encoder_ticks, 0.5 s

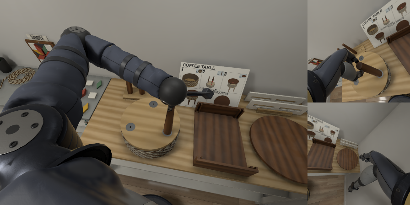R joints 108 71 -67 120 -93 97 -132, 441 -302 1451, 0 0 -100, 100 0 0, 96, tips 15 -12 123, 21 106 124, 4 106 125, -13 107 122, -28 104 102. L joints 84 50 -99 134 46 -102 120, 432 211 1170, 0 0 -100, -81 -59 0, 8, tips 14 -30 124, 15 -62 125, 7 -45 63, -10 -43 56, -22 -42 51. Torso joints 935. Base. Head 37 52. Camera 109 47 1640, 50 37 -78, 60 -80 0
3278,2860,1288,3419,995,3157,543,96,15,-12,123,21,106,124,4,106,125,-13,107,122,-28,104,102,3004,2614,919,3573,2572,882,3410,8,14,-30,124,15,-62,125,7,-45,63,-10,-43,56,-22,-42,51,935,0,0,2048,2470,2636

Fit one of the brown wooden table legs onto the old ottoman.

3280,2860,1289,3410,998,3160,536,96,15,-12,123,21,106,124,4,106,125,-13,107,122,-28,104,102,3050,2741,871,3613,2512,1162,3074,0,22,-64,109,21,-30,110,6,-44,64,-11,-43,56,-22,-42,51,931,0,0,2048,2470,2636
